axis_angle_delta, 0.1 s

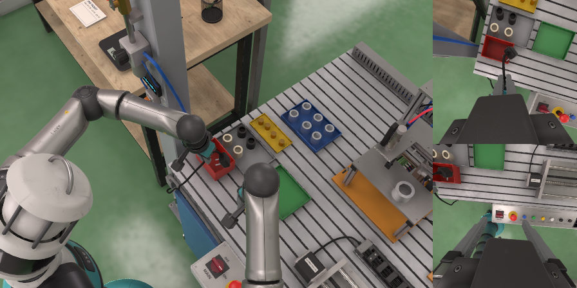R 439 -146 303, 0 0 -100, 0 -100 0, 80. L 481 110 183, 20 6 -98, 37 -93 1, 5. Camera 167 -380 1279, 29 40 -87, 81 -59 -1

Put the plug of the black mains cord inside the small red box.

right position: 0.0 0.0 0.0
left position: 0.0 3.0 -0.1; rotation: 0.03 0.10 0.99 4.9; gripper: 0.0
